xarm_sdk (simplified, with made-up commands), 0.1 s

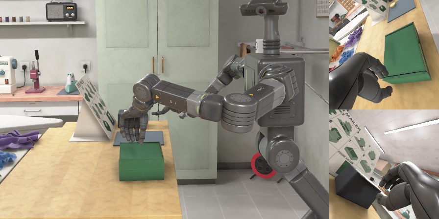R 441 -689 80, 78 -37 -50, 50 -9 86, 17, tips 16 32 123, 21 62 125, 4 65 125, -12 66 121, -27 87 109. L 498 228 157, 2 -4 -100, -41 91 -4, 26, tips 15 -27 124, 21 -67 126, 4 -68 126, -12 -68 122, -27 -70 109. Base. Camera 468 1941 581, -3 -98 -19, -100 4 -1
right.set_servo_cartesian([440.9, -688.7, 80.2, 120.0, 6.9, 68.6])
right.set_gripper_position(147)
right.move_thumb(15.7, 31.9, 123.4)
right.move_index(21.2, 62.1, 124.8)
right.move_middle(4.0, 64.7, 124.7)
right.move_ring(-12.3, 65.7, 121.3)
right.move_little(-27.4, 87.0, 109.4)
left.set_servo_cartesian([498.1, 228.0, 157.2, -177.4, 0.1, -155.7])
left.set_gripper_position(226)
left.move_thumb(14.9, -26.7, 124.2)
left.move_index(21.1, -66.8, 125.7)
left.move_middle(4.0, -67.6, 125.5)
left.move_ring(-12.2, -67.7, 121.6)
left.move_little(-27.2, -69.8, 109.4)
base.move(0.0, 0.0, 0.0)

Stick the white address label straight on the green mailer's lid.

right.set_servo_cartesian([444.2, -690.9, 79.4, 119.6, 6.8, 68.4])
right.set_gripper_position(173)
right.move_thumb(14.8, 28.8, 124.7)
right.move_index(21.2, 64.2, 125.5)
right.move_middle(4.4, 64.0, 124.8)
right.move_ring(-12.4, 65.7, 121.4)
right.move_little(-27.5, 77.3, 109.8)
left.set_servo_cartesian([498.9, 228.1, 156.8, -177.4, 0.1, -155.7])
left.set_gripper_position(228)
left.move_thumb(14.8, -26.4, 124.2)
left.move_index(21.1, -67.0, 125.8)
left.move_ring(-12.2, -67.4, 121.6)
left.move_little(-27.0, -69.7, 109.3)
base.move(0.0, 0.1, 0.0)
